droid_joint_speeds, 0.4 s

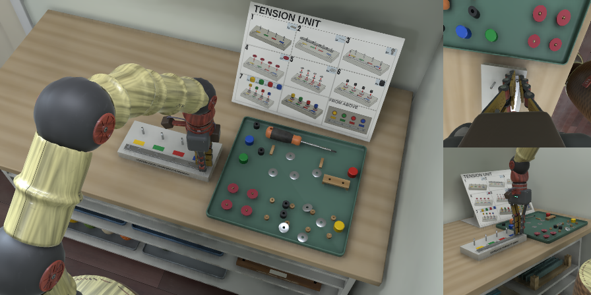R joints -8 9 33 96 1 42 69, 551 79 54, 0 1 -100, -88 -48 0, 8. Torso joints 141. Camera 35 -401 1153, 44 35 -83, 60 -80 -3

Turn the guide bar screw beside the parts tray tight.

[-0.01, -0.02, 0.00, 0.03, -0.01, -0.01, 2.18, 0.96, 0.000]
